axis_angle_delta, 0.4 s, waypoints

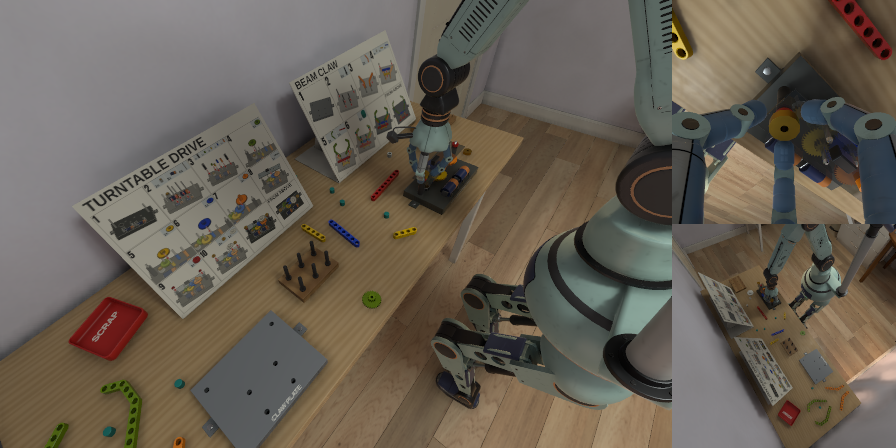R 351 -32 816, 0 0 -100, 25 -97 0, 33, tips 0 -24 147, 21 12 146, -22 13 146. Base. Camera 95 562 1355, 46 -46 -76, -76 -65 -6

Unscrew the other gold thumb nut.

position: 0.0 0.0 0.0; rotation: 0.01 -0.01 1.00 1.8; gripper: 0.7; thumb: 0.0 1.1 0.0; index: -1.0 -0.6 0.0; middle: 1.0 -0.6 0.0
base: 0.0 0.0 0.0
